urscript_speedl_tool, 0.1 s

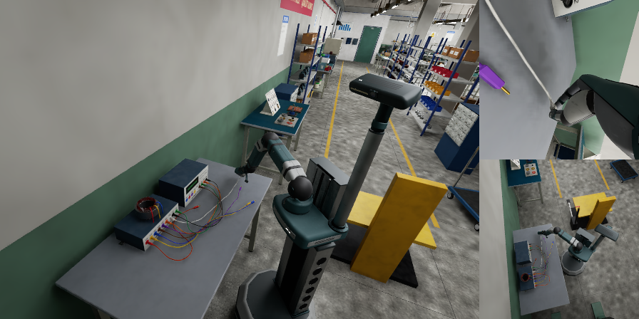R 107 1059 1546, 30 79 54, -88 2 47, 0, tips 15 37 124, 16 59 125, 6 44 69. Base. Camera 1108, 4 51 86, 100 -8 0

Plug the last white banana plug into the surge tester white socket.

speedl(in_tool([-0.002, 0.001, -0.006, 0.00, 0.00, 0.00]), a=5)
rq_move(255)
set_thumb([0.000, 0.000, 0.000])
set_index([0.000, 0.000, 0.000])
set_middle([0.000, 0.000, 0.000])
set_base([0.000, 0.000, 0.00])
